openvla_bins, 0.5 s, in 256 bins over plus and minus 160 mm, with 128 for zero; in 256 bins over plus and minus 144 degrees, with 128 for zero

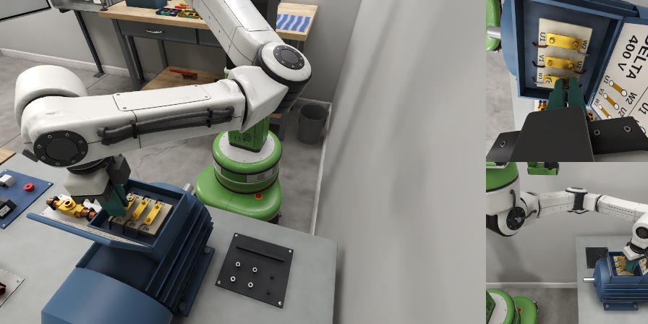R -236 83 478, 0 70 71, 5 71 -70, 9. Base. Camera 664, 0 -70 -71

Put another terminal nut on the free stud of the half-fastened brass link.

128 130 130 128 143 143 0 128 128 128
